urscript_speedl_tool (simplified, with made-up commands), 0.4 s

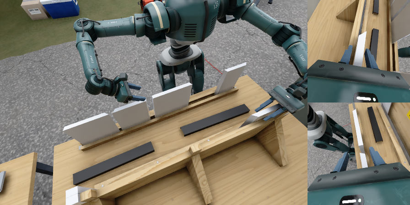R -107 519 421, 71 65 27, 35 1 -94, 62. L 425 570 310, -68 68 -27, -36 2 93, 38. Base. Camera 803, -7 82 57, 100 8 0

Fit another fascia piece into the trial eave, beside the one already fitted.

right: speedl(in_tool([0.000, 0.000, 0.000, 0.00, 0.00, 0.00]), a=5)
right: rq_move(110)
left: speedl(in_tool([0.003, 0.000, 0.000, 0.00, 0.00, 0.00]), a=5)
left: rq_move(167)
set_base([0.000, 0.000, 0.000])
